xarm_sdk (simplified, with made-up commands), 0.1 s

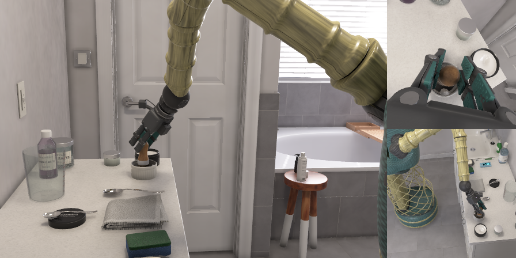R 661 -720 117, 49 -41 -77, -64 -76 0, 34. Camera 642 667 498, -11 -97 -23, -99 11 2
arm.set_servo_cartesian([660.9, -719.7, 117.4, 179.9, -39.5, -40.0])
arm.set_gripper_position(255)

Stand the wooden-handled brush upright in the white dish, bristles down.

arm.set_servo_cartesian([660.8, -719.3, 112.7, 179.9, -39.5, -40.0])
arm.set_gripper_position(162)
